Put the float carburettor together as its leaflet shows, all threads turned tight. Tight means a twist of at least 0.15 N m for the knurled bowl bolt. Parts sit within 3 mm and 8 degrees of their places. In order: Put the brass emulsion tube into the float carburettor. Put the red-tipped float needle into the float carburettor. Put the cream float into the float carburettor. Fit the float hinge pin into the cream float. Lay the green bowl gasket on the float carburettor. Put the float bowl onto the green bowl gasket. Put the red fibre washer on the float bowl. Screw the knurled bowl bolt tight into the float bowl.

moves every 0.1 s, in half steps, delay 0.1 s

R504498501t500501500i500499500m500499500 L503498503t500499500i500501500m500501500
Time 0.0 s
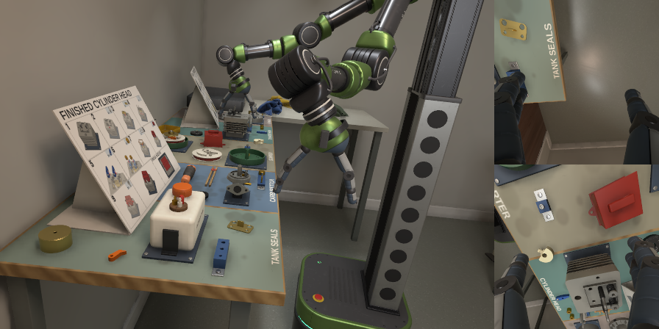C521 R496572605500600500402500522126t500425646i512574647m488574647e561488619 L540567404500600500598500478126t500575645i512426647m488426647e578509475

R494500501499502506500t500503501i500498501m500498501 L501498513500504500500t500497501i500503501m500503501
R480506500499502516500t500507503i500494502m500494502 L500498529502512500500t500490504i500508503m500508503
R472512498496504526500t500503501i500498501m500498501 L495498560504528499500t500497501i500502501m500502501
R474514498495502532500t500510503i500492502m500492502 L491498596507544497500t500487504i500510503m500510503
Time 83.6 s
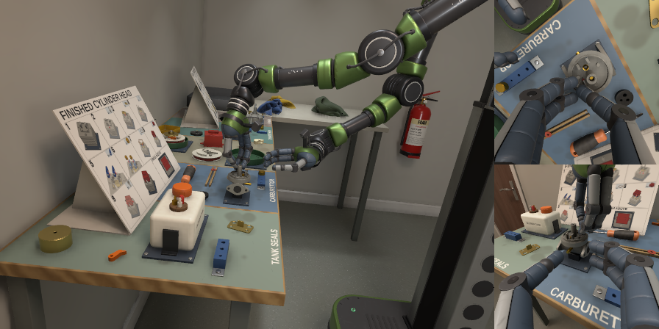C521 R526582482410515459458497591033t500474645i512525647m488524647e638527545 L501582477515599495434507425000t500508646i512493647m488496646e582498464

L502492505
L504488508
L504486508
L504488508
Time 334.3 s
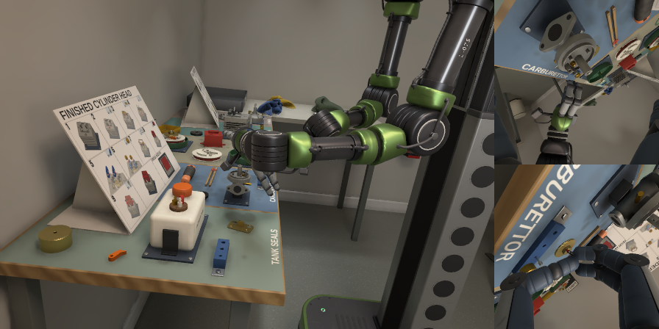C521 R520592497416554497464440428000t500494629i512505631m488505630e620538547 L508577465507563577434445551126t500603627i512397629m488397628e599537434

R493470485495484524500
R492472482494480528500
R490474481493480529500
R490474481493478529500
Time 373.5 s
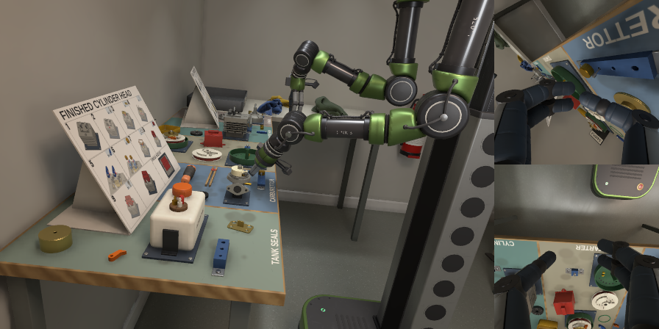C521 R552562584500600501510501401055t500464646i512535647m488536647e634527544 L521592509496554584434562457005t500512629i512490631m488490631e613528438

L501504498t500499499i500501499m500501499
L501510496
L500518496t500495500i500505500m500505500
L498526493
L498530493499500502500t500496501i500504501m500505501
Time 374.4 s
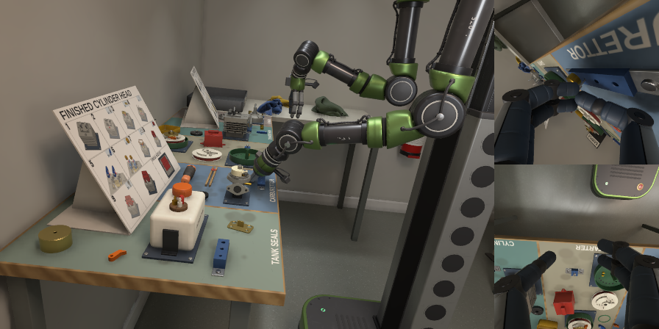C521 R552562584500600501510500401055t500464646i512535647m488536647e634527544 L521599507495554584434561457000t500507629i512495630m488495630e611528439

L502510507i500501500
L501504509
hold
Lt500501500i500499500m500499500
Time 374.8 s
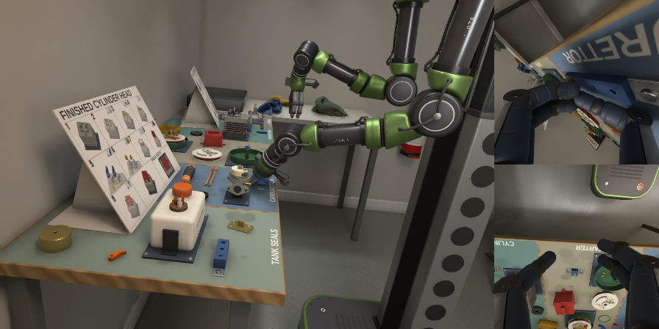C521 R552562584500600501510500401055t500464646i512535647m488536647e634527544 L520600509495555584434561457000t500506629i512495630m488495630e610528439

Lt500504500i500496500m500496500
Lt500506500i500494500m500494500
hold
hold
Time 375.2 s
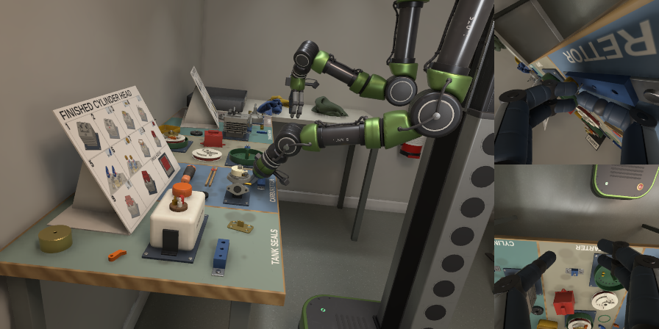C521 R552562584500600500510500401055t500464646i512535647m488536647e634527544 L520600509495555584434561457002t500510629i512491630m488491630e609528439

hold
Li500499500
hold
L501498503
L502498507
L501500509
L500500511
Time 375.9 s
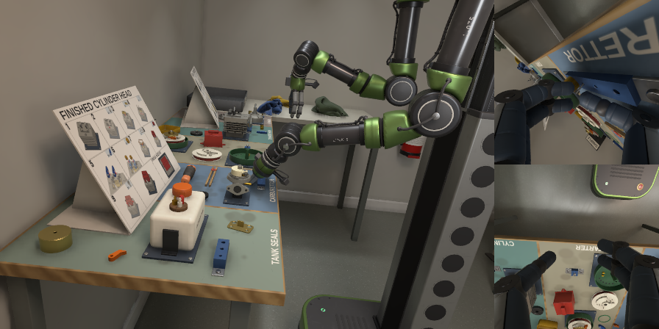C521 R552562584500600501510500401055t500464646i512535647m488536647e634527544 L520600509495555584434561457006t500512629i512489630m488489630e609528440

L502500507
hold
hold
hold
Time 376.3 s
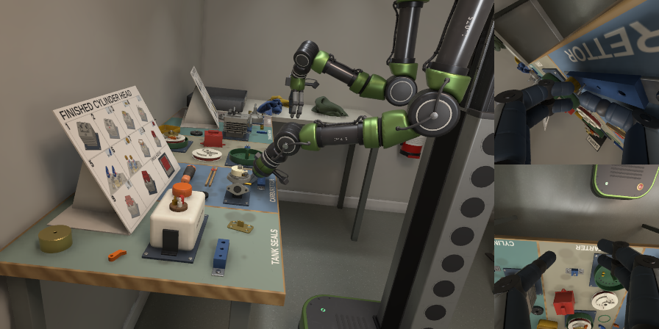C521 R552562584500600500510500401055t500464646i512535647m488536647e634527544 L520600511495555584434561457006t500512629i512489630m488489630e609528440

Lt500496500i500504500m500504500
Li500505500m500505500
Lt500496500i500505500
Li500502500m500502500
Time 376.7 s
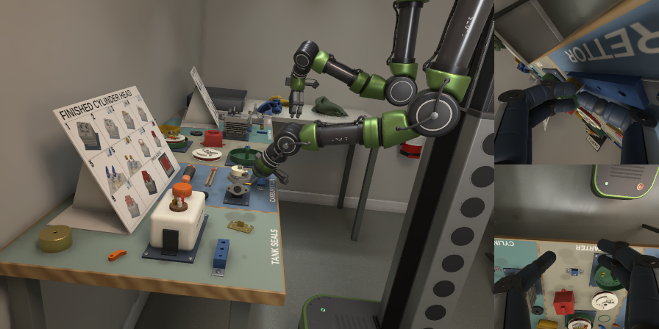C521 R552562584500600500510500401055t500464646i512535647m488536647e634527544 L520600511495555584434561457000t500509629i512492631m488492631e609528440

hold
Li500500499
Li500501499
hold
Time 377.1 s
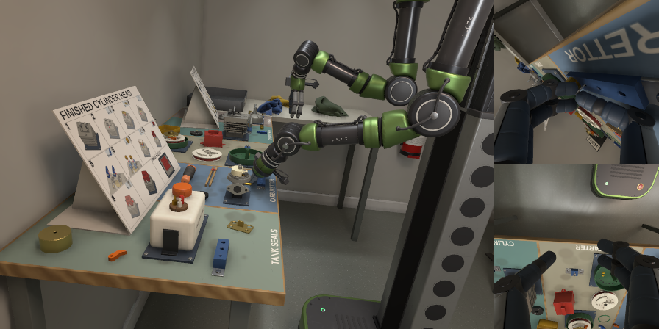C521 R552562584500600500510500401055t500464646i512535647m488536647e634527544 L520600511495555584434561457000t500508629i512493630m488494630e609528440

Lm500501500
Li500501500
Lt500499499
hold
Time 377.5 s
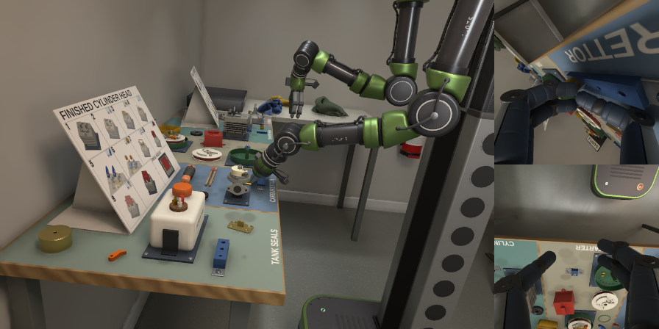C521 R552562584500600500510500401055t500464646i512535647m488536647e634527544 L520601511495555584434561457000t500508629i512493630m488494630e609528440

hold
L501498496t500499500
L502496494
hold
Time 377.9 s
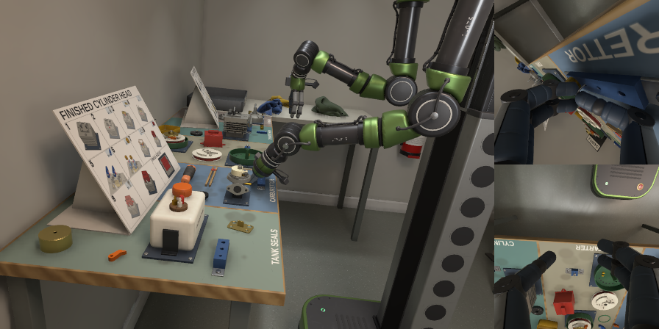C521 R552562584500600500510500401055t500464646i512535647m488536647e634527544 L520600510495555584434561457000t500507629i512493630m488494630e609528440

L501494496
L501494498
L501494498
L501492498
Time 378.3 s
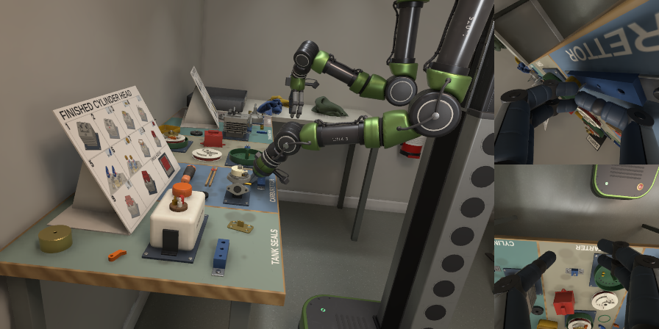C521 R552562584500600500510500401055t500464646i512535647m488536647e634527544 L520600510495555584434561457000t500507629i512493631m488494630e609528440

L503490499
L503488499
L503488499
L503484499
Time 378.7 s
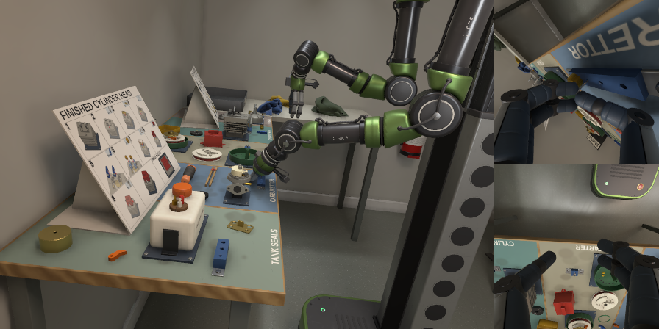C521 R552562584500600500510500401055t500464646i512535647m488536647e634527544 L520599510495555584434561457000t500507629i512493631m488494630e610528439

L503482499
L503478499
L503478499
L502478501
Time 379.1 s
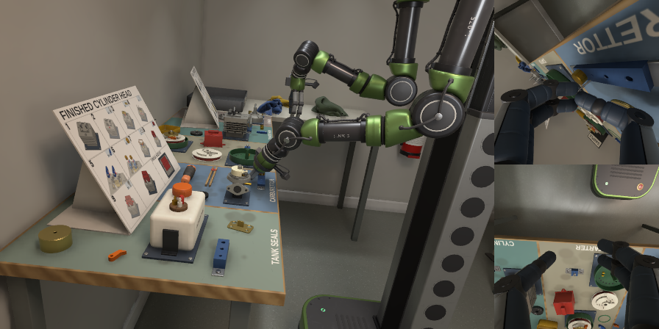C521 R552562584500600500510500401055t500464646i512535647m488536647e634527544 L520596510495555584434561456000t500507629i512493631m488494630e610528439

L502484501
L500488500
hold
hold
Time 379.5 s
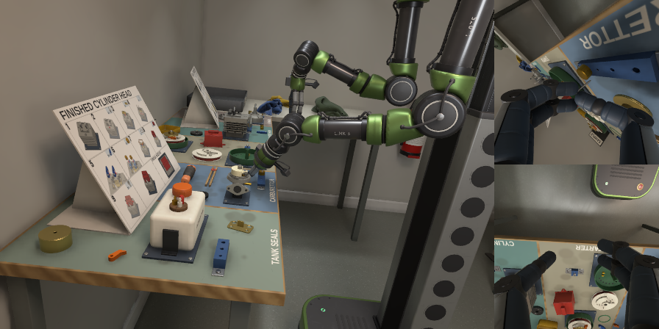C521 R552562584500600500510500401055t500464646i512535647m488536647e634527544 L520594510495555584434561457000t500507629i512493631m488494630e611528439

hold
L503486499
L503472499
L501448496
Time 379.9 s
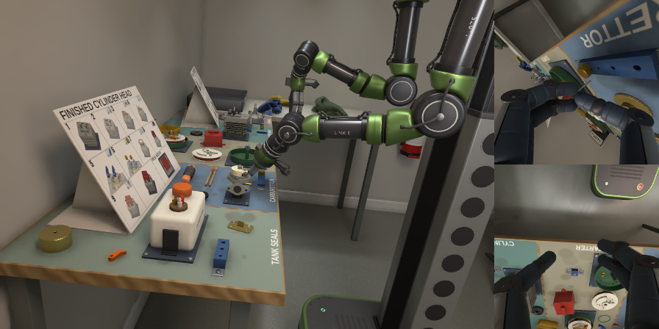C521 R552562584500600500510500401055t500464646i512535647m488536647e634527544 L520593510495555584434561457000t500507629i512493631m488494630e611528439

L501428492499498497500
L497420484498490489500
L498422476497480480500
L494438470494466470500
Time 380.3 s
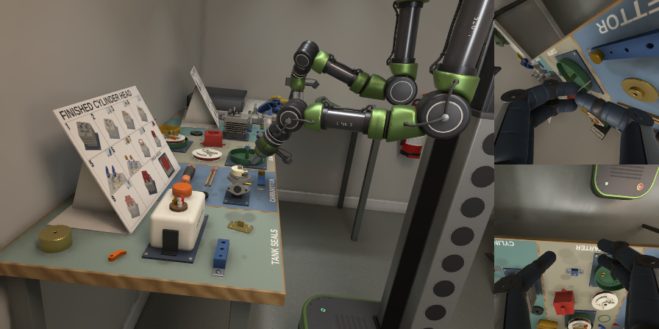C521 R552562584500600500510500401055t500464646i512535647m488536647e634527544 L520583509495555583436562454000t500507629i512493631m488494630e613528438

L494454466493458461500
L491468460493450457500
R501498496t500501500i500499500m500499500 L490478458494446455500
R497498486495504502500 L491486456496444454500
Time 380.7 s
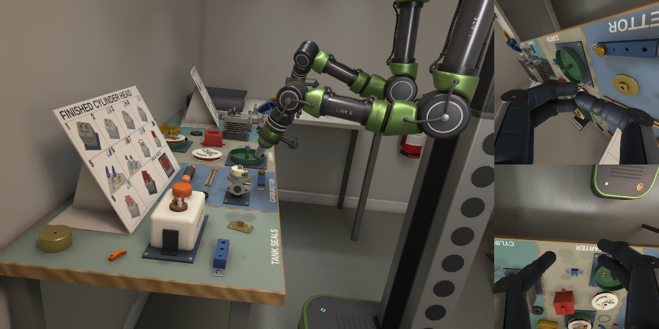C521 R552562584500600500510500401055t500464646i512535647m488536647e634527544 L519576503488560579461571441000t500507629i512493631m488494630e613528438

R492500471491508507500 L492492454498442454500
R480500445482518513500t500505499i500496499m500497499 L492496454499442457500
R470502420476526519500t500502500i500498500m500497500 L492496454501440458500i500502499
R463502400469532520500t500505499i500496499m500496499 L492498454503440458500
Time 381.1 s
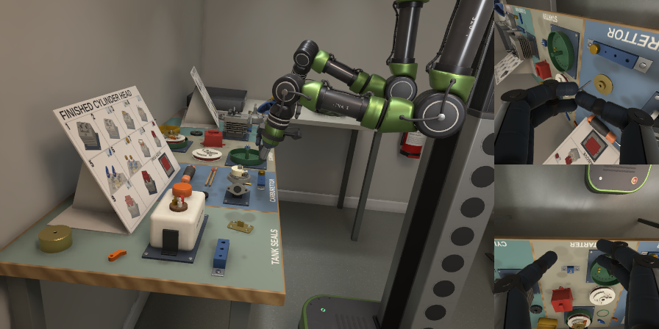C521 R550562579496600495505495400050t500466645i512533647m488534646e634527545 L517574496479564574499575434000t500507629i512493631m488494630e611528439

R459504388464536523500t500501500i500499500m500498500 L490498453505438459500
R457504383462538522500i500499500 L491500456506438462500
R455504380458538520500 L492498454508438462500
R455504380456536520500t500503500i500497500m500498500 L491498456509438465500
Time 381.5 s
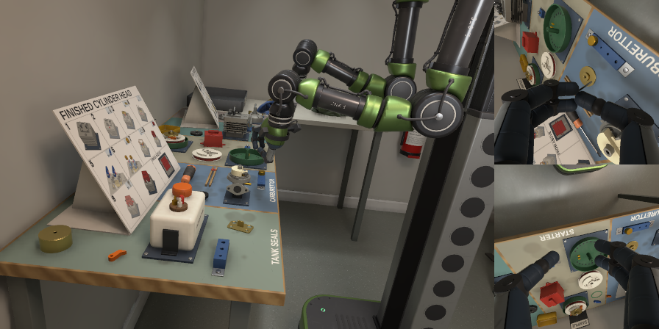C521 R543562562482596480488477403047t500468645i512532646m488531646e634527546 L515574489470568567535573442000t500507629i512494630m488494630e609528439

R455504380455536517500t500502500i500498500 L490498453511438466500
R455506380453536516500t500505499i500496499m500496499 L489498455513436466500
R455506380452534514500t500501500i500498500m500498500 L492500454515436467500
R456506379450532513500t500503500i500497500m500498500 L492500454518436470500
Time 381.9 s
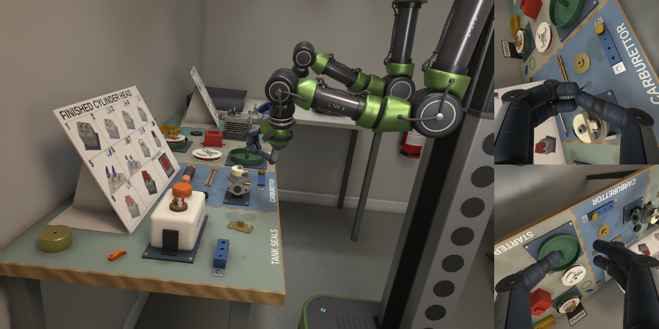C521 R535563543468587463474454415040t500471645i512529646m488529646e632527547 L513574482461570560565567463000t500507629i512494630m488494630e608528439

R454506378448532512500t500500501i500499501m500499501 L492500454519436473500
R454506378449530511500t500504500i500498500m500498500 L492498454521434474500
R454506380447530510500t500501500m500498500 L492498454523434474500
R454506380446528507500t500503499i500497499 L491498456526434478500
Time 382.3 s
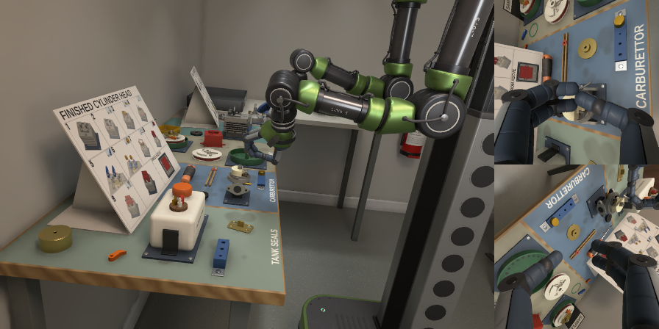C521 R528564525455573449464433435037t500473645i512527646m488527646e631527548 L511574475453571552582558495000t500507629i512494630m488494630e609528438

R454508380444526507500t500500501i500498500m500498500 L491500456527436480500
R454508380442522506500t500503500 L491504456529436481500
R455512382442520506500t500500501 L491506456530436482500
R457524387445518505500 L491512456532436484500
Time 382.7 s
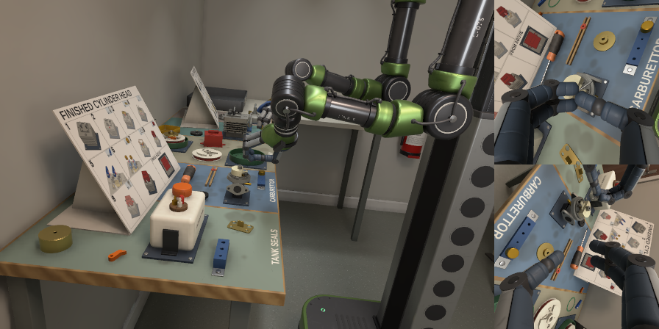C521 R520565506445555437460417462033t500475646i512525646m488525646e628528549 L509575468444570544583546531000t500507629i512494630m488494630e612528438

R460542397447516504500t500499500 L492520459531438486500
R469564418456514503500 L495536464528446489500
R477580442467510502500 L495548468524456492500
R487578465 L497552475517470496500
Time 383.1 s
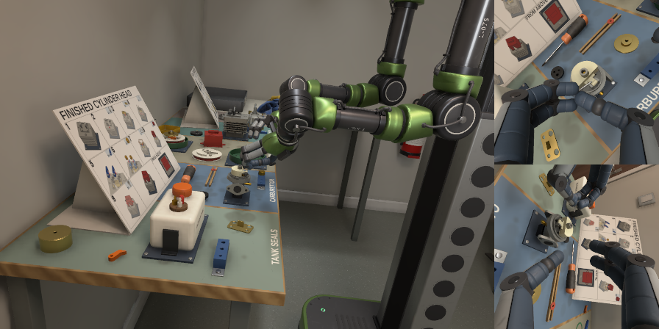C521 R514571490439537430459410488033t500475646i512525646m488525646e624528548 L507578462437569536571532562000t500507629i512494631m488494630e615528438

R494566483 L499546485
R498542493 L501530492
R501522498
hold
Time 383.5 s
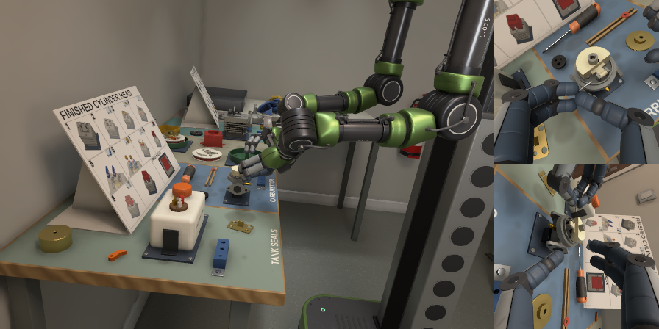C521 R512581487438532429460409495033t500475646i512525646m488525646e621528548 L507585459434568534565528571000t500507629i512494630m488494630e617528438

L502500501500500500500
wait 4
L500498500
hold
hold
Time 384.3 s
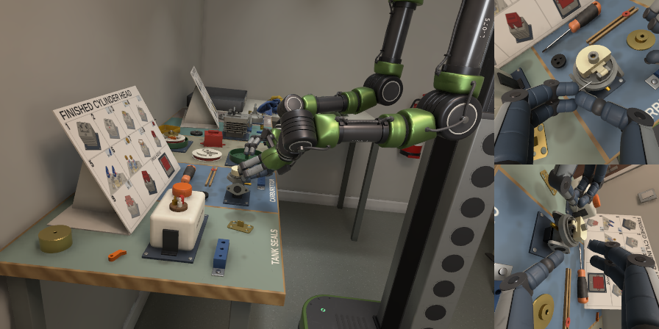C521 R512582487438532429459409494033t500475646i512525646m488525646e621528548 L507585459434568534565528571000t500507629i512494630m488494630e616528438

L502498501
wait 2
L503500503497498501500
L503500503493494502500
L504502506488490504500
L503502508483486506500
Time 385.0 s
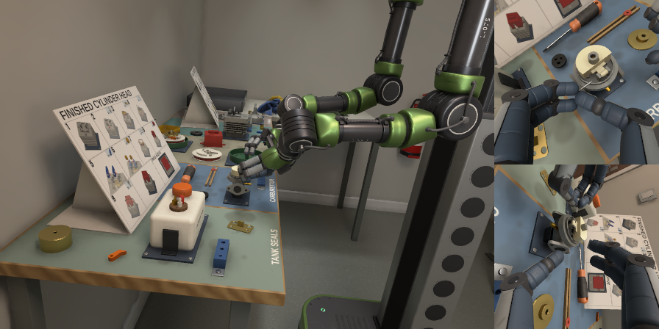C521 R512582487438532429459409494033t500475646i512525646m488525646e621528548 L507586459434568531564529571000t500507629i512494630m488494630e617528438

L505504510478482507500
L504504512478482507500
L503502510480484507500
L502500507487488506500
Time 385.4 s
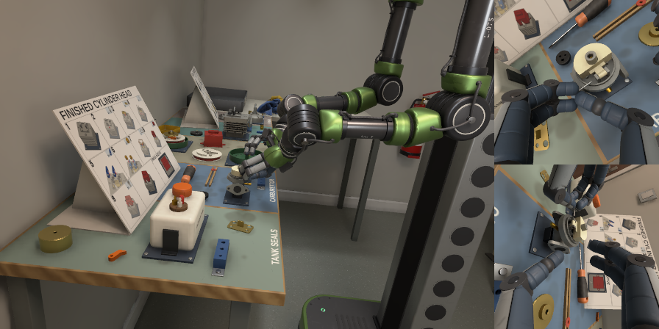C521 R512581487438532429460409494033t500475646i512525646m488525646e621528548 L507586460429569518556539573000t500507629i512494630m488494630e621528438

L503498503492492503500
hold
hold
hold
